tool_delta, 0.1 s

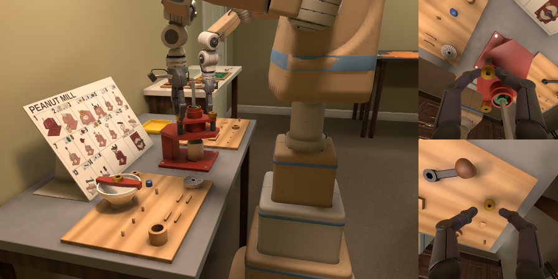R -10 412 1380, -1 100 0, -12 0 99, 39, tips 0 -28 146, 0 28 147. L -101 293 955, 0 100 0, -35 0 94, 20, tips 0 19 145, 0 -18 146. Base. Camera 478, -1 37 93, 100 2 0

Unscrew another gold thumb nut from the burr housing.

R500500500500500500501t500500500i500501500 L499501500499499444485t500489496i500519493 B500500500
